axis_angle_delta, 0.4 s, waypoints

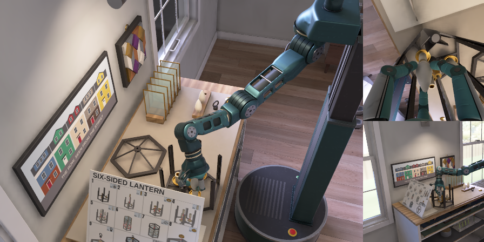R 390 506 971, 3 -4 -100, 69 -72 5, 32, tips 0 -23 153, 21 12 153, -21 12 153. Base. Camera 174 1265 2116, 23 -66 -71, -95 -30 -3

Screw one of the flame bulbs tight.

position: 0.1 0.0 -0.2; rotation: 0.00 -0.03 -1.00 7.0; gripper: 1.4; thumb: 0.0 1.8 -0.9; index: -2.1 -1.2 -1.1; middle: 2.2 -1.2 -1.2
base: 0.0 0.0 0.0
